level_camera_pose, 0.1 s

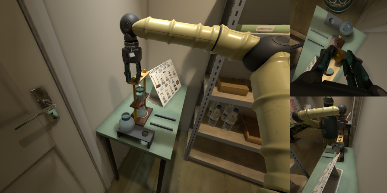R -61 247 559, -1 100 0, -98 -1 20, 38. Head -3 33. Camera 1273, 0 54 84, 100 0 0
R485562390499600500402499520038 E500500

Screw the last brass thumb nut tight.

R485562390500600500403500475038
